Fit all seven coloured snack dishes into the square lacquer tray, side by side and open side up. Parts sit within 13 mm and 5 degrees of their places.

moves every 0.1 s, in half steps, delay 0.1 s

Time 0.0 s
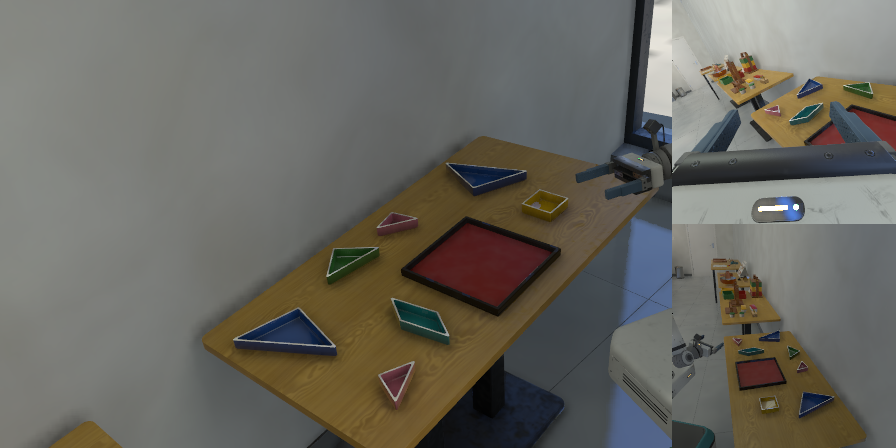C533 R606708581403507476478520595110e660625546

hold
B504500505
B513500519
B525501539
R496502502 B535502559
B543502575
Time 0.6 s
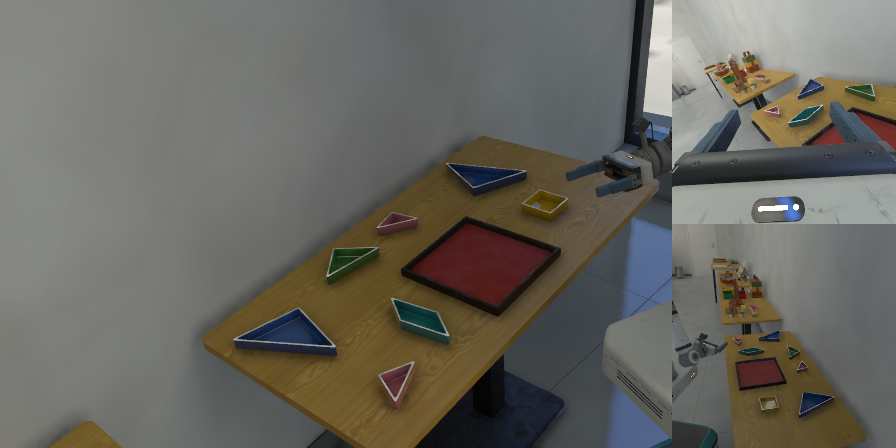C533 R600708585404507472474520594110e657625550

B546503585
B544503587
R500500500 B536503580
B526505561
B513507533
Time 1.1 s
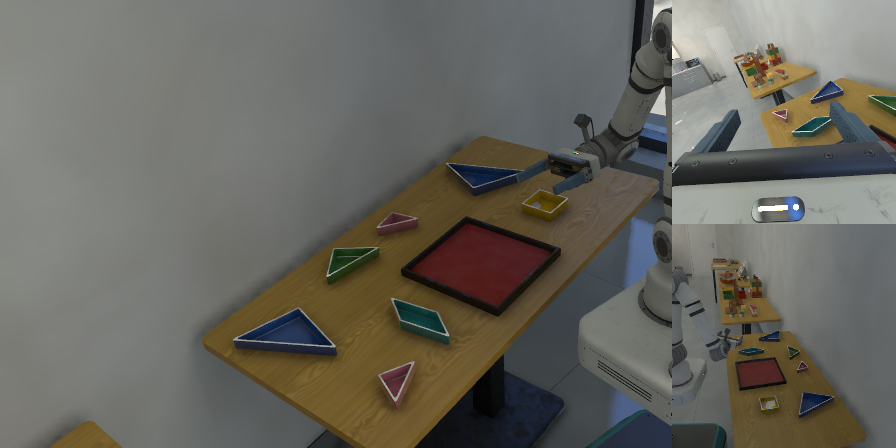C533 R577708590413507451454520586110e640625568

hold
R506498498
hold
R500500503
hold
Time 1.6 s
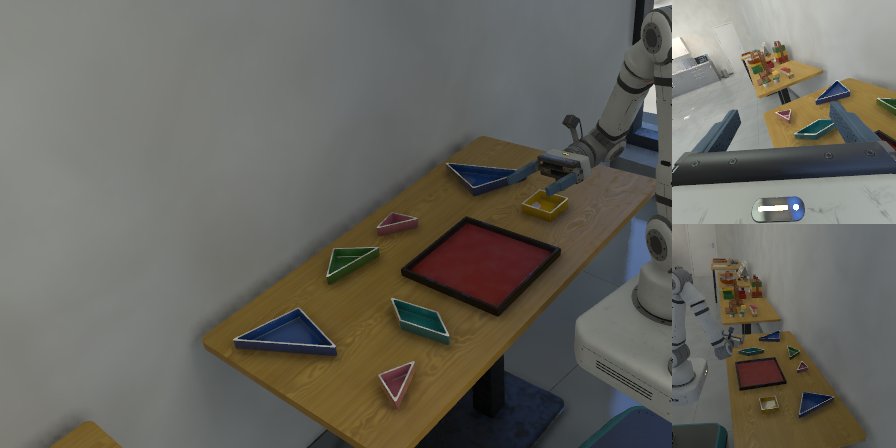C533 R575708589415507448451520585110e637625571

hold
hold
R496502495500498497460 B500500500
R490504490502494493460
R479508483503486485460
R472512474507480479460
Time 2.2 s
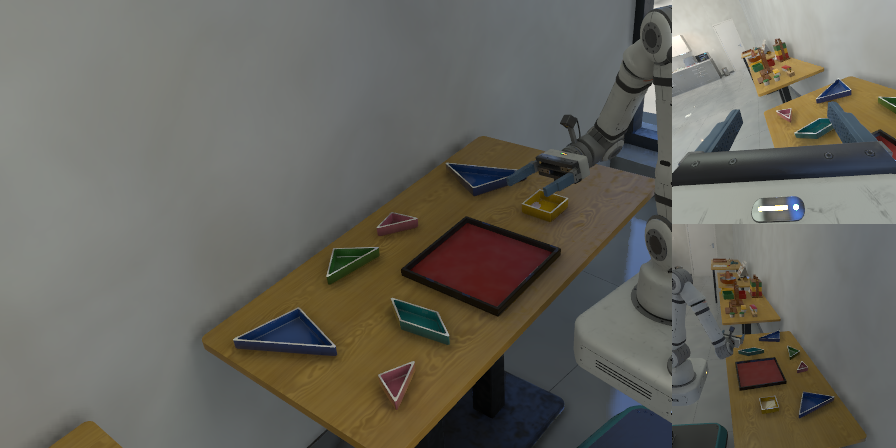C533 R573708589416509447450521584100e636624571

R466518466509478475460
R460520463509476473460
R459520461512476470460
R457522462514478469460
R455524462515480470465
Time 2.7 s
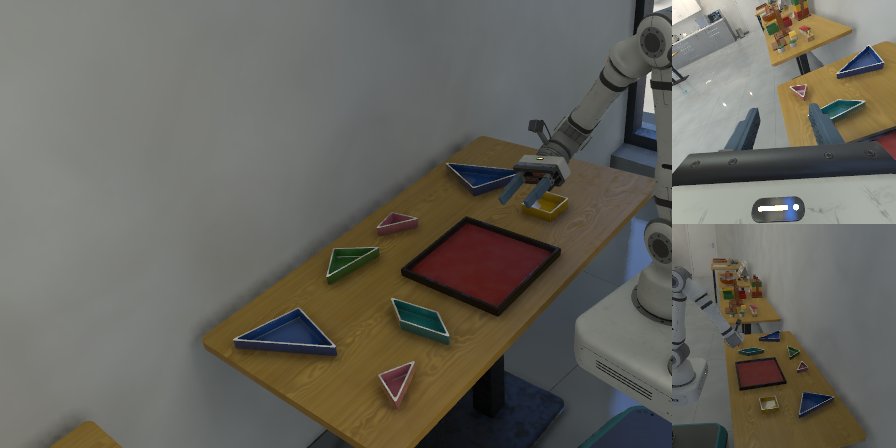C533 R564713580433531433439527574055e633624565

R451524460518482471500
R447526458521484471500
R445528457521486471500
R440534456523488471500
R433536454526490472500
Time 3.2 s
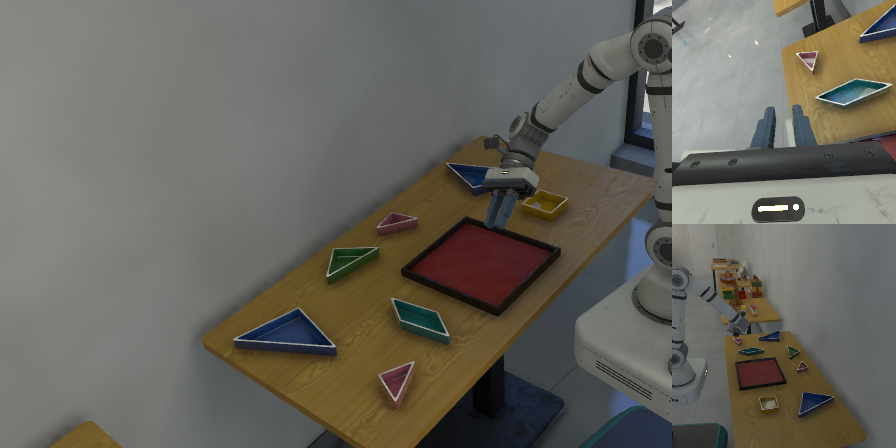C533 R551719569456558431435533569020e628624561

R426538449529494475500
R424540448530498479500
R421544448529504482500
R418546448529508488500
R418546448527510492500
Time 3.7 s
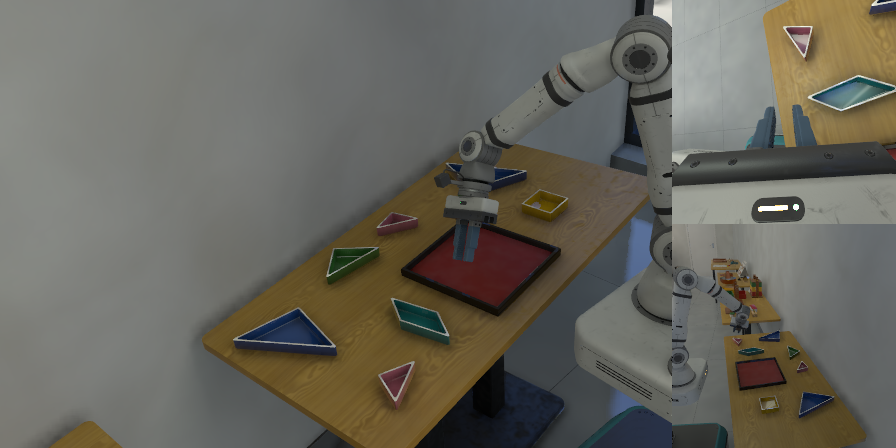C533 R532730555474581447439528574020e616626558

R418546448525512496500
R416546449523514500500
R416548449521516504500
R418552450519518508500
R418558450515520509500
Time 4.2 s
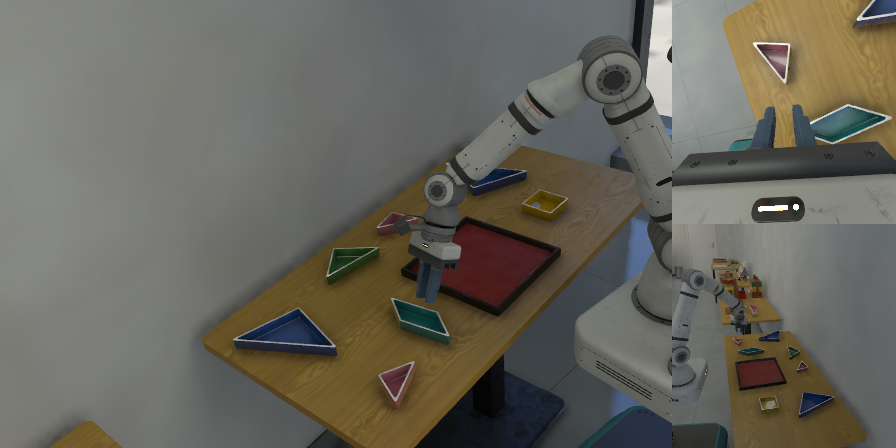C533 R510742541472591469448513585020e600631552

R423560454512518509500
R431560460509516508500
R449550471506512508500
R469538484502508506500
R488520494
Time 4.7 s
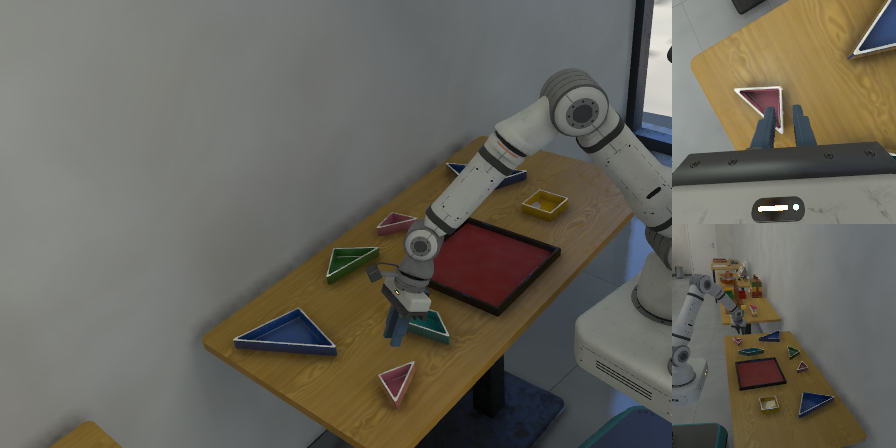C533 R492756529462591483460500592020e584641544

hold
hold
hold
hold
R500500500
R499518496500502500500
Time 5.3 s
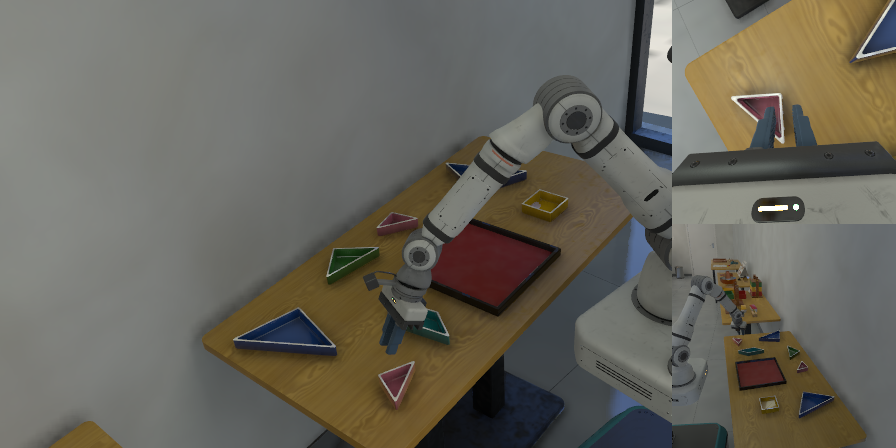C533 R490759528461591484462500592020e582642543

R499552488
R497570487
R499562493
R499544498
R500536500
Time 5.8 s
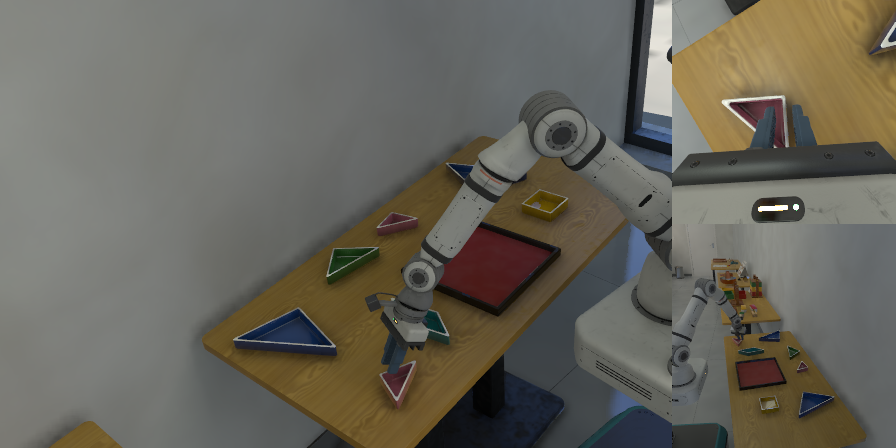C533 R490771526461591484463500593020e575648542

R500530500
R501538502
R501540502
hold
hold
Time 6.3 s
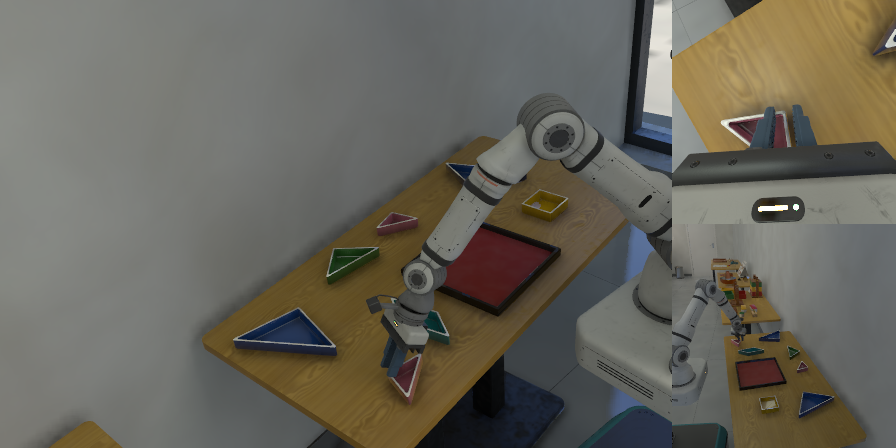C533 R489772526459589482463501593020e573649542

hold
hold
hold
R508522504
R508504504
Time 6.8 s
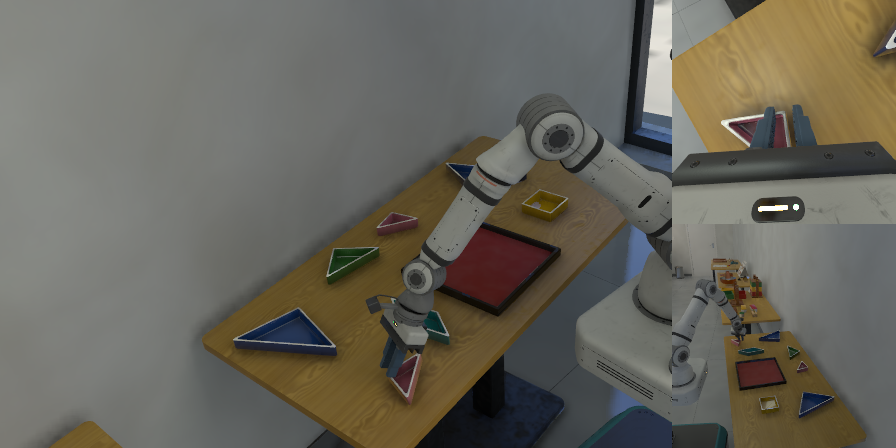C533 R489772526459589482463501593020e573649542

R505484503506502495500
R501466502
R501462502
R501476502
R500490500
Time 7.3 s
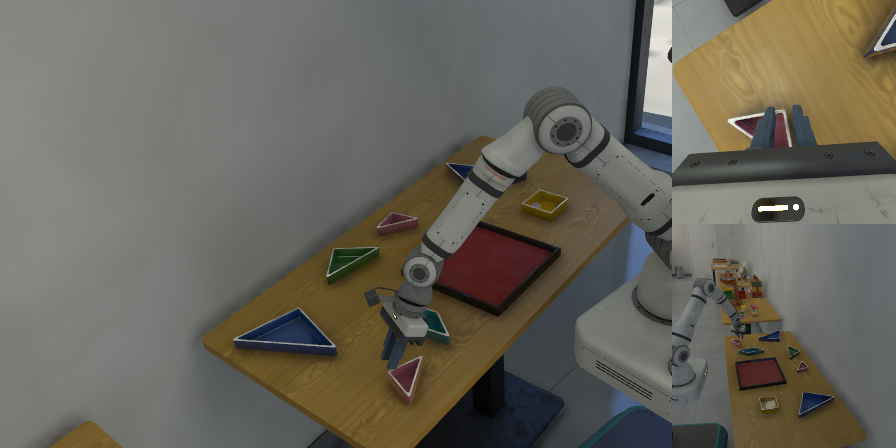C533 R490767526461591485464500593020e577646542

hold
hold
hold
R519514508500490500500
R534526514500482500500
R528532513500484500500
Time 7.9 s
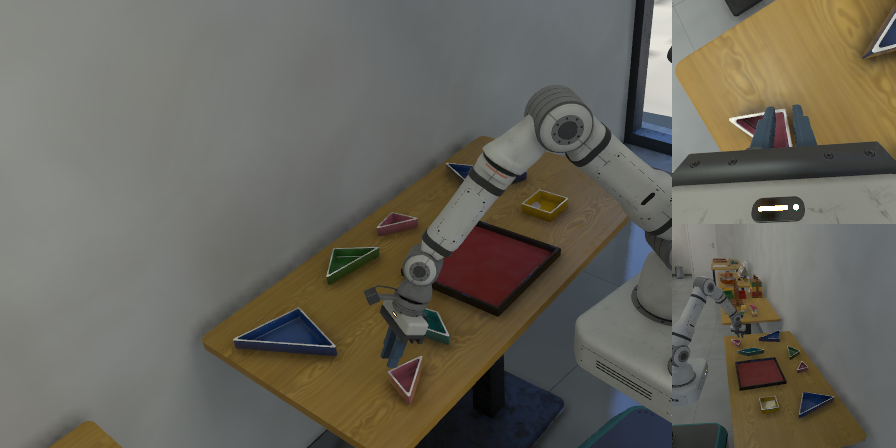C533 R491767527461591484461500592020e578645542

R512530506
R503532500
R500530500
R500524500
R500518500
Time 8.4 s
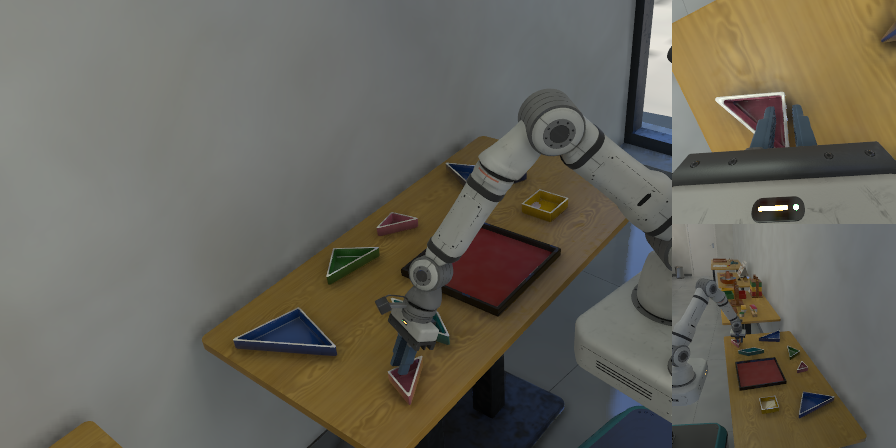C533 R495775529463591481455500589020e575648544

hold
hold
hold
R502500499500500500480
hold
R500500500
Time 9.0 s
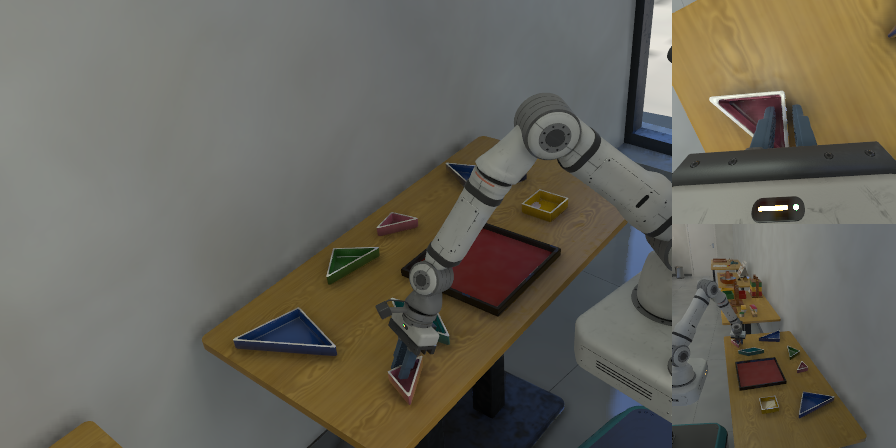C533 R495777529463591482455500589020e573649544

hold
hold
hold
R500488500
R500466500
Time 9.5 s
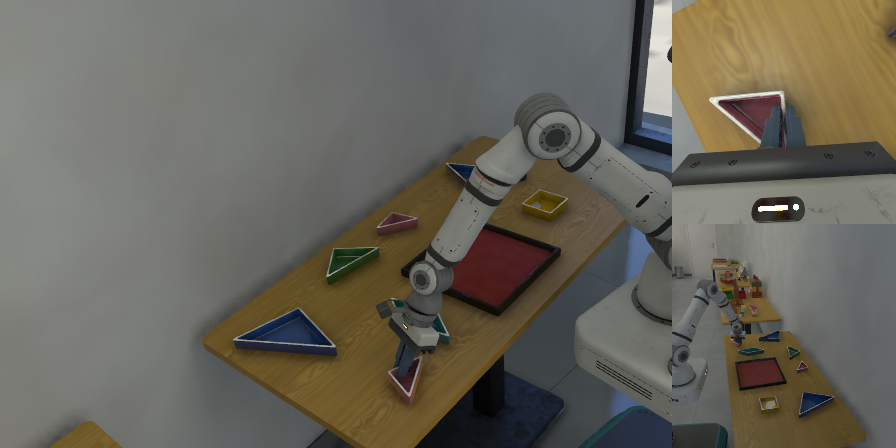C533 R495777528463591481455500589005e573649544

R502446503500498500500
R509436508500496500500
R520438522499492498500
R535446541499486498500
R550456560500480500500
